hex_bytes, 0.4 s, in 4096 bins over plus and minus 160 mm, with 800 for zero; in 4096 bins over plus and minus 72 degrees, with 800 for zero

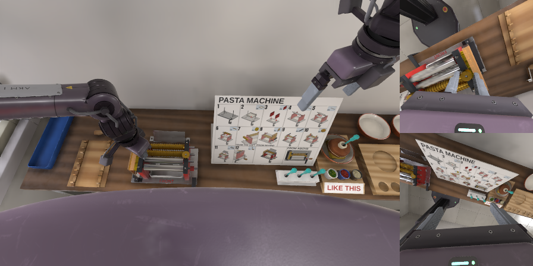R 277 335 259, 0 100 0, 94 0 34, 110. L -209 628 241, 0 100 0, -85 0 53, 32. Base. Head 0 63. Camera 773, 0 89 45, 100 0 0

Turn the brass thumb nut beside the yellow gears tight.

8008008008008008000007FC7FC7FF8008042C2B53800800800800800
